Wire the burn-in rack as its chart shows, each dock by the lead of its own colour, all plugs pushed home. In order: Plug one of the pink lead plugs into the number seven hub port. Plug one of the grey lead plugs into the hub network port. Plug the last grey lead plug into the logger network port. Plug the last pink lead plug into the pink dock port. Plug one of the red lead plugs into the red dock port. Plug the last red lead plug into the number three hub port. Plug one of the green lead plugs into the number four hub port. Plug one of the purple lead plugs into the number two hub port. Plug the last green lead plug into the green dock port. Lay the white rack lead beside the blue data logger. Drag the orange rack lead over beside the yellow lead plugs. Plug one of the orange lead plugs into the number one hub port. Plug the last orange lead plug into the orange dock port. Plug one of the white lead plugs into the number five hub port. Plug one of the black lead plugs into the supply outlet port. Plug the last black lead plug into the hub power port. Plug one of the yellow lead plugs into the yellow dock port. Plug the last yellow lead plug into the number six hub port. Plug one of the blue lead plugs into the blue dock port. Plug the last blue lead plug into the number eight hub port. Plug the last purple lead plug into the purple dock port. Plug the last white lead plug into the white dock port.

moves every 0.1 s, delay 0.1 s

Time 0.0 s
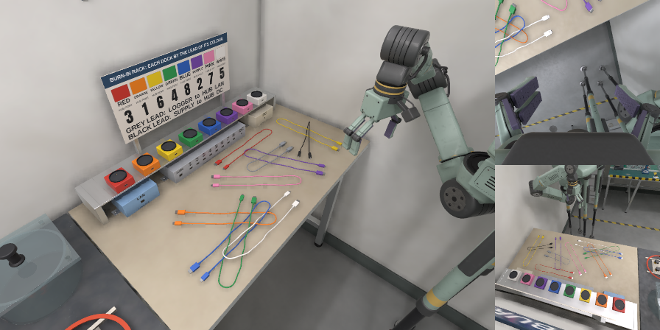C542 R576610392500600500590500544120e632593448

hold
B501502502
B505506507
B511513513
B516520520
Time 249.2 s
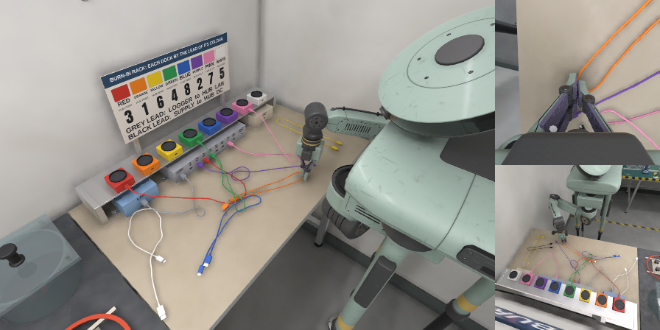C542 R551678434500600500410499543000e638632416

R515501504
R515501505
R515500505e507493484
R515500505e508484480
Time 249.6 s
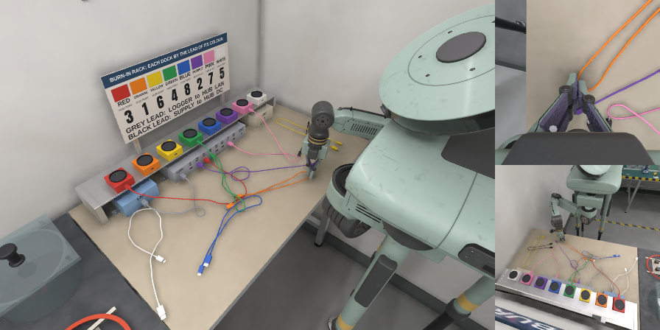C542 R556678436499600500410499543000e641633411

R515500505
R515501506
R515501506
R512500505
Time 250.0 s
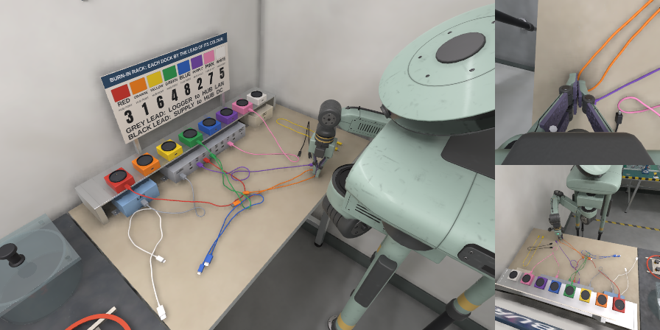C542 R562678438499600500410499543000e645631404

R508501503e502508497
R504501502
hold
hold
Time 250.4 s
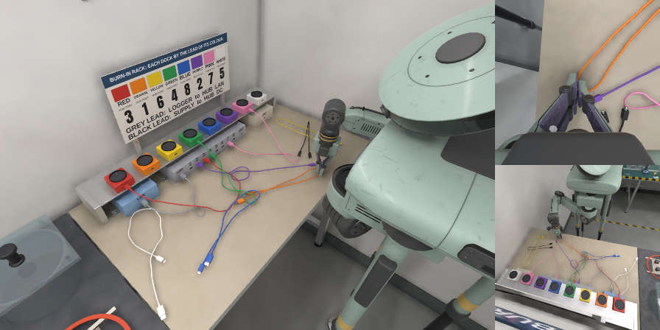C542 R565678439499600500410499543000e646634402

hold
hold
hold
R501501500
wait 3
Re499506505
Re498517509
Re497528513
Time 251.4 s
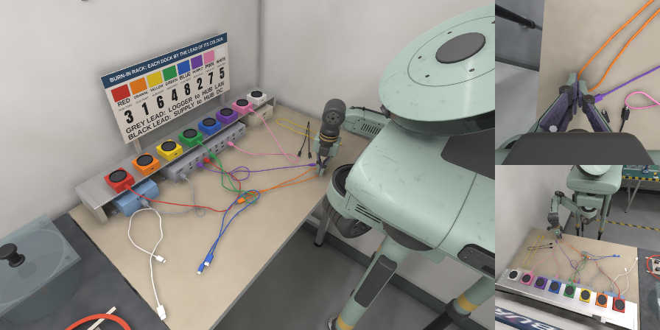C542 R566678439500600500410499543000e646634402

Re495534515
Re495536516
Re495536515
Re495536515
Re495536515
Re495536515
Re495536515
Re495536515 B499497500
Re495536515 B497489500
Re495536515 B495480500
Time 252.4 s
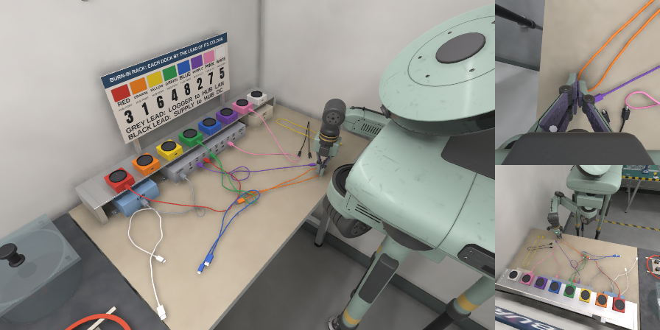C542 R566678439500600500410499543000e647634402

Re495536515 B494472500
Re495536515 B493467500
Re495536515 B492464500
Re495536515 B491464500
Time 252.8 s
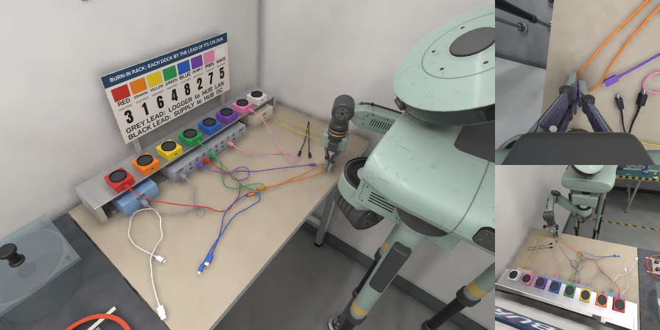C542 R575678446500600500410500543000e655634409

Re495536515 B492466500
Re495536515 B493471500
Re495536515 B495479500
Re495536515 B497488500
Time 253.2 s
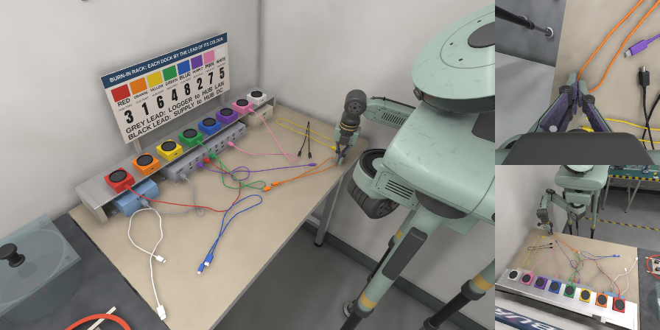C542 R588678455499600500410499543000e667634417

Re495536515
Re495536516
Re495536516
Re495536516
